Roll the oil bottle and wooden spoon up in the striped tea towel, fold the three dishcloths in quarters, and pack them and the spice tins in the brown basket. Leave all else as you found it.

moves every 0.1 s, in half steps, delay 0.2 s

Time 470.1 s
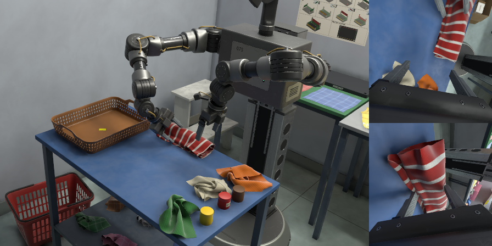C528 R507728653567570525549434557068e457644690 L534705615482597515565500576101e588611565

L475522555
L477524547
L476526544
L476526544
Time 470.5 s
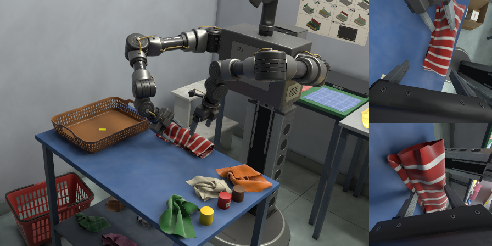C528 R507728653567570525549434557068e457644690 L528709630479596517564500577101e577614572

L475526546
L475526546
L479524543
L488514527e480506525
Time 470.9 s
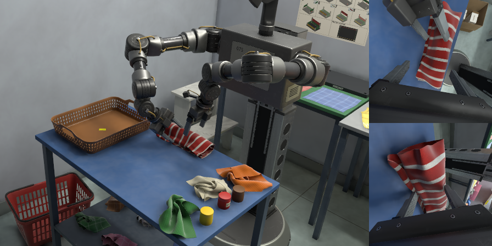C528 R507728653567570525549434557068e457644690 L523715639479596517564500577101e568620580

hold
R500500500
hold
hold
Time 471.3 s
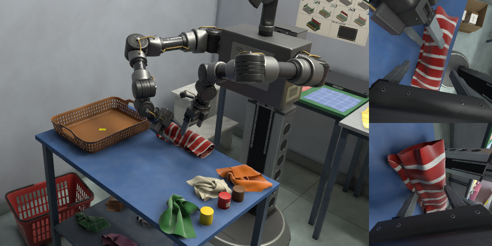C528 R507728653567570525549434557068e457645690 L521717644479596517564500577101e563622585

hold
L500502500
L500506500
L500510500
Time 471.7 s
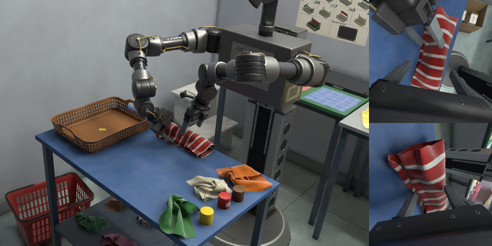C528 R507728653567570525549434557068e457645690 L521717644479596517564500577101e564622585

L499512502
L499512502
L499512502
L499512502
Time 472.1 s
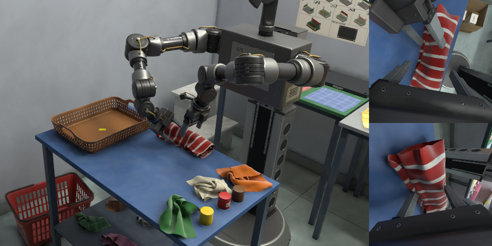C528 R507728653567570525549434557068e457645690 L520719644479596517564500577101e563624585

L501510503
L502510501
L500512500
L499512502
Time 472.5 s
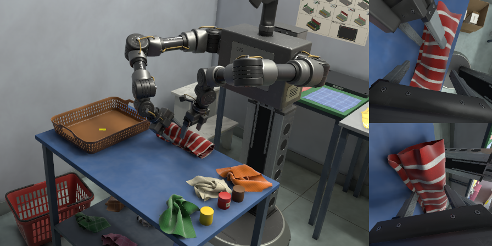C528 R507728653567570525549434557068e457645690 L520722645479596517564500577101e562626586

L499512502
L499510502
L499510502
L499512502
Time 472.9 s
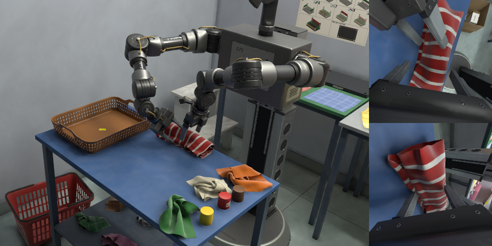C528 R507728653567570525549434557068e457645690 L520725645479596517564500577101e562628586

L500512500
L500510500
L499510502
L501512503
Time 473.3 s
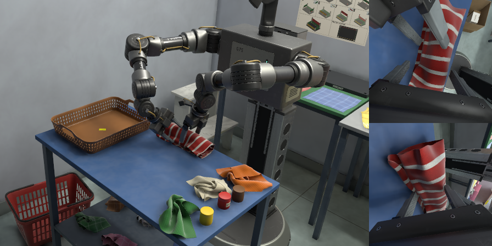C528 R507728653567570525549434557068e457645690 L520727645479596517564500576101e561630586

L501512503
L499512502
L500510500
L500510500
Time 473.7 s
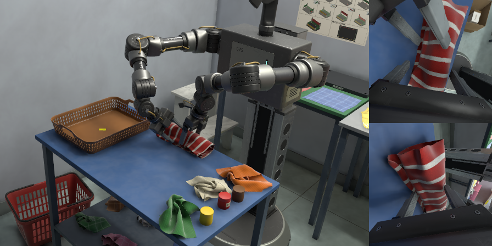C528 R507728653567570525549434557068e457645690 L520729646479596517564500577101e561632586

hold
hold
hold
R500498500
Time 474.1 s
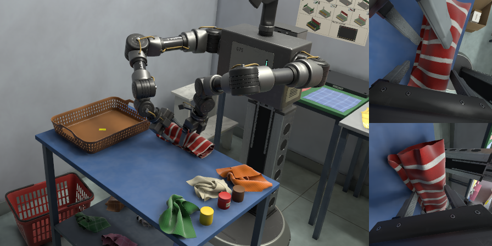C528 R507728653567570525549434557068e457645690 L520731646479596517564500577101e560634587

R500494500
R498490499
R497484496
R489470494
R482460491499500502500
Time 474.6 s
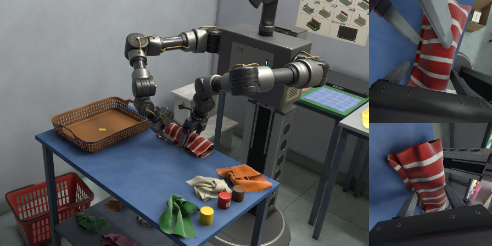C528 R506726652567570525549434557068e457644691 L520731646479596517564500577101e560634587

R474466486495502513500e498454504
R470478484493502526500e497456505
R466482484489504533500e501458510
R466482484488504535500e497460514
